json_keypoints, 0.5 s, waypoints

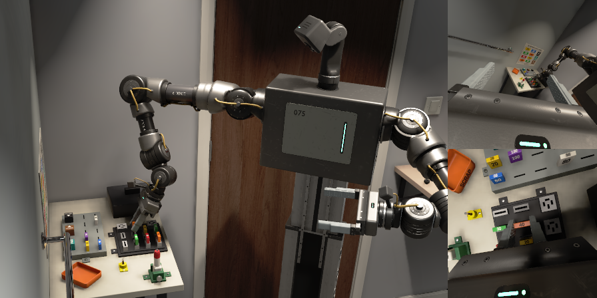R 226 -582 69, 29 -41 -87, -81 -58 0, 30. L 524 95 452, 6 -100 -7, -97 -8 23, 110. Base. Camera 1714 219 1108, -87 -28 -40, -33 94 5
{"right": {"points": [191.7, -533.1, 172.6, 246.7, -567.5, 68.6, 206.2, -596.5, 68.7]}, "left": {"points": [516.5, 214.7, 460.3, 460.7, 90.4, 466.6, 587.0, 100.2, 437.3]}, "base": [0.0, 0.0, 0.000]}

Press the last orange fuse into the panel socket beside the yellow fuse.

{"right": {"points": [191.5, -534.0, 162.1, 234.3, -577.1, 58.1, 218.1, -588.7, 58.2]}, "left": {"points": [516.7, 214.5, 460.2, 460.9, 90.1, 466.5, 587.1, 99.9, 437.2]}}
